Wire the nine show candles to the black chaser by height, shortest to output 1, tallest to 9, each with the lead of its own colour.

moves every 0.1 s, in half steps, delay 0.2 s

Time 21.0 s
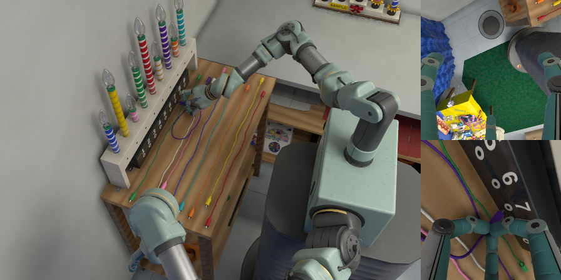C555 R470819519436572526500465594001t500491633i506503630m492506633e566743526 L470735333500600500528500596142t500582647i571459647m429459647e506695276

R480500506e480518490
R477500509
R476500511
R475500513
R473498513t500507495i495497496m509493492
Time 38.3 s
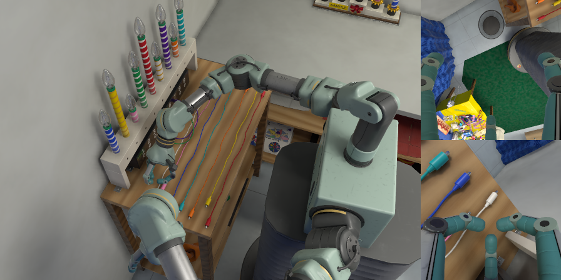C555 R444812425471583452405472509019t500482633i515509633m485509633e521748492 L470736333500600500528500596142t500582647i571459647m429459647e506695276

R501518491500486500500
hold
hold
hold
hold
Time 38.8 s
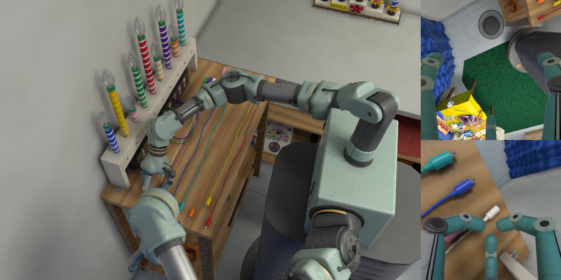C555 R443817420480584449404472492019t500482633i515509633m485509633e516754482 L470735333500600500528500596142t500582647i571459647m429459647e506695276

R503500499
hold
R500510493500498500500
R494528480502496501500
R491544473
R492552476500496500500
R496546483t500505500i495497500m504497500
R500532493500498500500
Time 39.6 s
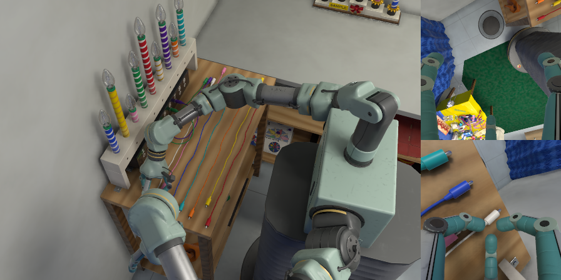C555 R442821417481584449404472490019t500482633i515509633m485509633e515756478 L470736333500600500528500596142t500582647i571459647m429459647e506695276

Rt500505500m504497500
Rt500500499i499500500m505497500
Rt500500499m501500499
Rt500503497i495497497m505497496
Rt500504498i494497497
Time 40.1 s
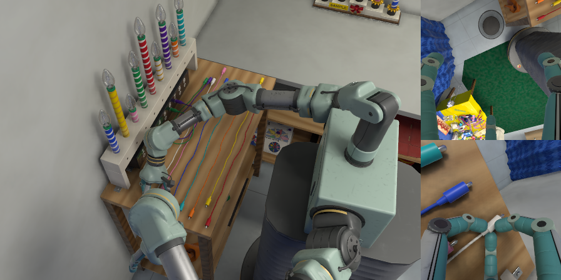C555 R441824416481584448405472489012t500486633i513507633m489507634e514760474 L470735333500600500528500596142t500582647i571459647m429459647e506695276

hold
hold
R504494500501502498500i497499500
R509480501500508500500i499499502
R519458500499524502500i500500502e511454550
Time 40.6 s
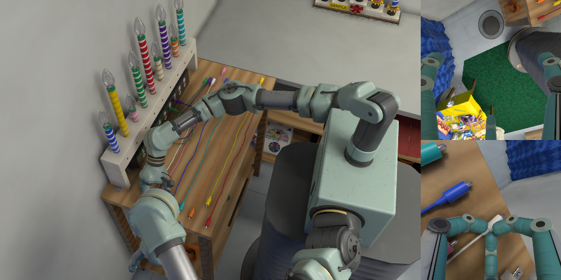C555 R441825416482584448405472489009t500486632i510506629m489507632e514760474 L470735333500600500528500596142t500582647i571459647m429459647e506695276

R534438502498540503500t500503498i497498499e520436574
R552432511495554504500t500503498i496498497m504497497e527416588
R565436520492560505500t500503499i496498498m503498498e533408587
R575446538491562504500i498499499e545414590
R581454556491564504500t500503499m504497498e558444591
